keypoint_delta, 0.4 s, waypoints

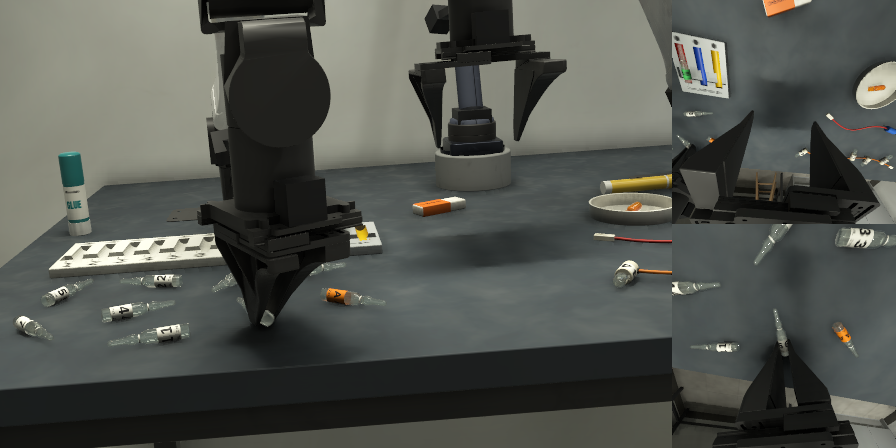R -71 205 576, 0 100 1, 87 0 49, 10. L 132 110 782, 2 100 -3, 100 -2 2, 75. Camera 218, -2 24 97, 100 7 0

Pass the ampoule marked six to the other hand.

R483469508525502505518498498 L474516485433512495470481497
